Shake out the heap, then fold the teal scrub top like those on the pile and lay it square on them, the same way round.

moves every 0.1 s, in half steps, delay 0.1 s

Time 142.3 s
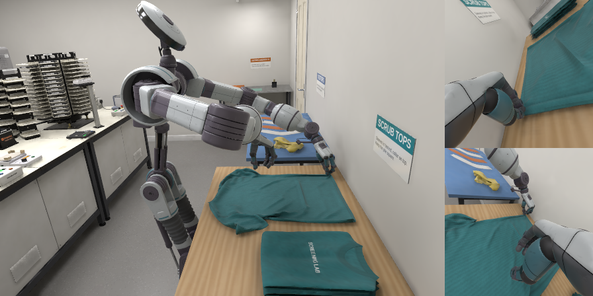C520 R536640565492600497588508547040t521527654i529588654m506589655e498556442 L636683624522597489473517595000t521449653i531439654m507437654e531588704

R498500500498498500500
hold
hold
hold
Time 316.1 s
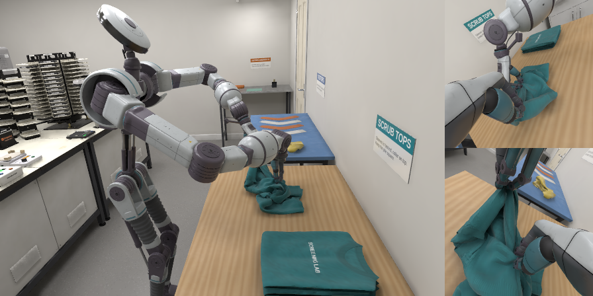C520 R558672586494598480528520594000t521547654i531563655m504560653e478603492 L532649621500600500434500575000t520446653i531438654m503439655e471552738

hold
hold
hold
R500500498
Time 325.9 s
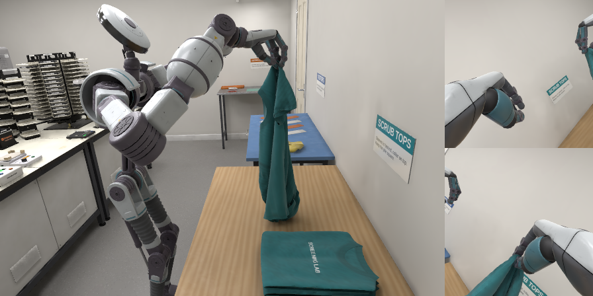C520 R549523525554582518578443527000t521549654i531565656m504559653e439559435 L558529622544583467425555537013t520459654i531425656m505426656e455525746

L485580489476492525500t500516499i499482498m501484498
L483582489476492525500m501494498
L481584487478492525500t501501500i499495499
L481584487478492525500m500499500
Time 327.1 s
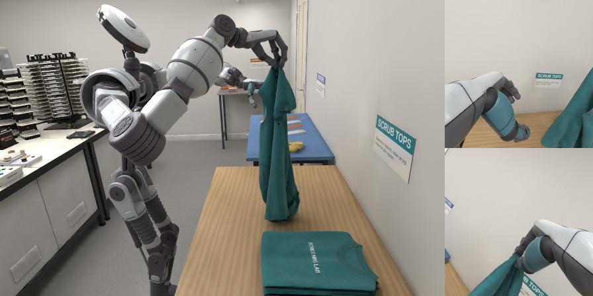C520 R549523526554582519578443526000t521549654i531565656m504559653e439559435 L546578609516569430403525502070t521487653i529397654m506397655e456547749

L479572455467496512500e515572487
L479570455469494510500e517570483
L479568455469494510500e515578481
L479568455469496510500e507592478
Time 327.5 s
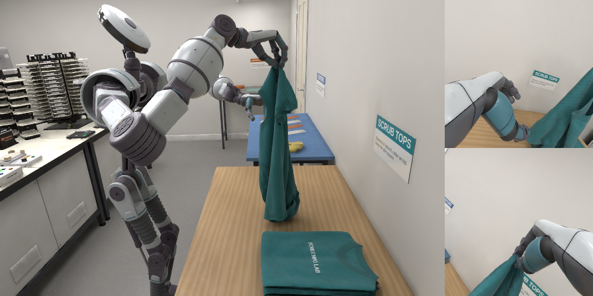C520 R549523526554582519578443526000t521549654i531565656m504559653e439560435 L542593599514554417402517495070t521487653i529397654m506397655e459561746

L481570455469496510500e502604474
L481568457469494508500e496610470
L481572457469494510500
L483568459471496508500
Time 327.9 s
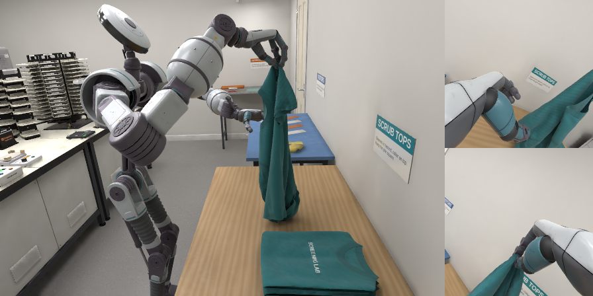C520 R549523525554582519577443526000t521549654i531565656m504559653e439559435 L538606589514537408401509489070t521487653i529397654m506397655e460580741

L486552465476496506500e474610464
L490538475484496505500e472588472
L493520488
hold
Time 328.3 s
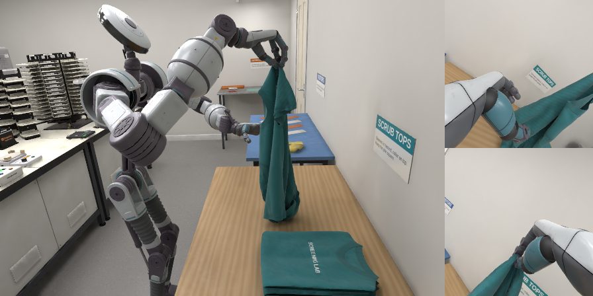C520 R549523525554582519578443526000t521549654i531565656m504559653e439560435 L535617582514522403401502486070t521487653i529397654m506397655e456601734

L500500500498500500500
hold
hold
hold
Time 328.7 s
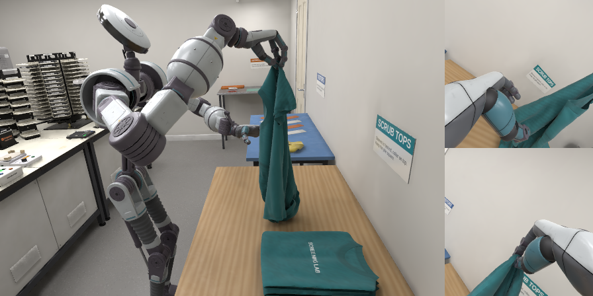C520 R549523526554582519578443526000t521549654i531565656m504559653e439559435 L535617581515520403401501485070t521487653i529397654m506397655e455604734

hold
hold
hold
hold
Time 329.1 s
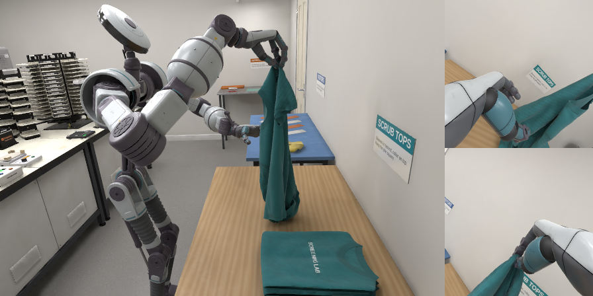C520 R549523525554582519578443526000t521549654i531565656m504559653e439559435 L535617581515520403401502485070t521487653i529397654m506397655e455604734

hold
hold
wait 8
L495498484502496500500t500496500i500504500m500504500e503518486
L488498467504492500500t500495500i500505500m500505500e506540468
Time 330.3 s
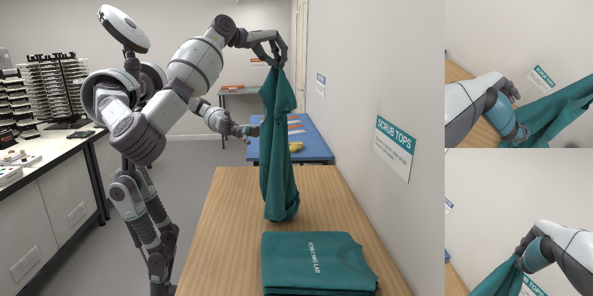C520 R549523526554582519578443526000t521549654i531565656m504559653e439559435 L535617581515520403401502485070t521487653i529397654m506397655e455604734

L480498443504486502500t500495500i500505500m500505500e508570444
L475498428506482502500t500496500i500505500m500505500e515580425
L473496420508480503500t500496500i500505500m500505500e526578409
L471496420508478503500t500496500i500505500e532570402
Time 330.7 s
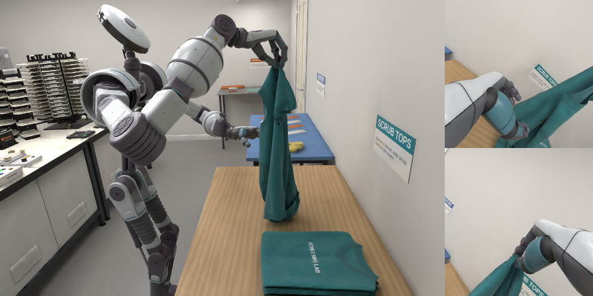C520 R549523526554582519578443526000t521549654i531565656m504559653e439559435 L531617570524524406403501476058t522482653i529403654m506403655e457615724

L471500420506478502500t500496500m500503500e533568394
L473498422506480502500t500494499i500504499m500503499e529562390
L478498434506484502500t499500500i501501500m500501500e522550403
L483498451504488500500t500498500i500501500m500501500e515534425
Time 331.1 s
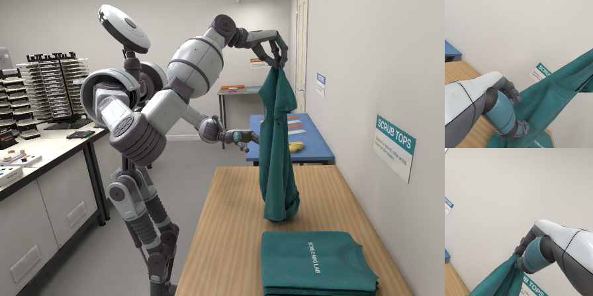C520 R549523526554582519578443526000t521549654i531565656m504559653e439559435 L526617554536529411407501462048t522476653i529408654m506407654e463628704

L492500473t500501501i500499501m500499501e509518458
L497498492502498500500m500499500e503506484
Lt500501500e500500498
L500500502500500500500
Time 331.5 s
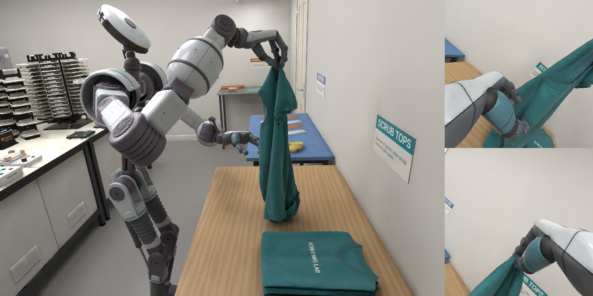C520 R549523525554582519578443526000t521549654i531565656m504559653e439560435 L525617549540531414409501459050t521477654i530407655m506407655e465633693

hold
hold
hold
hold
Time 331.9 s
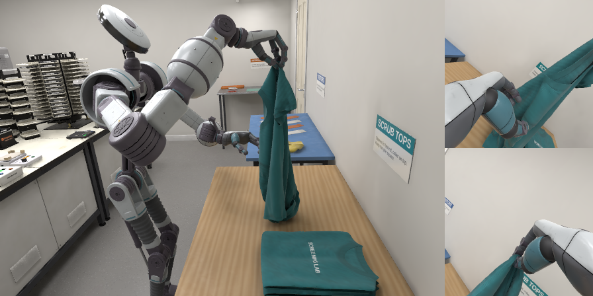C520 R549523525554582519578443526000t521549654i531565656m504559653e439559435 L525617549540531414409501459050t521477653i530407655m506406655e465633693

hold
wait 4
L505502492
L509506483
L514510471e512506471
